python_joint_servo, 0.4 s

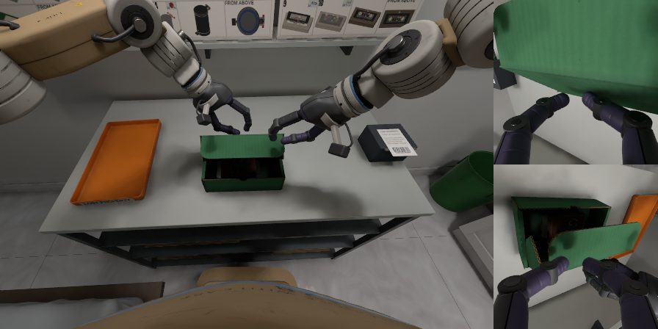R joints 97 36 -74 120 -70 1 83, 394 -76 1004, 24 54 -81, -16 84 52, 14, tips 0 -16 146, 0 15 147. L joints 96 14 -85 72 -67 17 62, 476 16 952, 2 -54 -84, 1 84 -54, 13, tips 0 15 146, 0 -15 146. Torso joints 453. Base. Head 0 54. Camera 100 -1 1312, 59 0 -81, 0 -100 0
right.servo_j([1.696, 0.626, -1.286, 2.102, -1.229, 0.015, 1.442])
right.gripper.move(0.014)
right.move_thumb(0.000, -0.016, 0.146)
right.move_index(0.000, 0.015, 0.147)
left.servo_j([1.680, 0.243, -1.489, 1.249, -1.172, 0.301, 1.091])
left.gripper.move(0.013)
left.move_thumb(0.000, 0.015, 0.146)
left.move_index(0.000, -0.015, 0.146)
torso.move(0.453)
base.move(0.000, 0.000, 0.000)
head.move(-0.001, 0.941)

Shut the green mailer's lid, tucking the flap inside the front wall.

right.servo_j([1.713, 0.407, -1.347, 1.973, -1.212, -0.039, 1.534])
right.gripper.move(0.015)
right.move_index(0.000, 0.015, 0.146)
left.servo_j([1.679, 0.244, -1.488, 1.251, -1.172, 0.300, 1.092])
left.gripper.move(0.015)
left.move_thumb(0.000, 0.017, 0.147)
left.move_index(0.000, -0.014, 0.146)
head.move(0.002, 0.941)
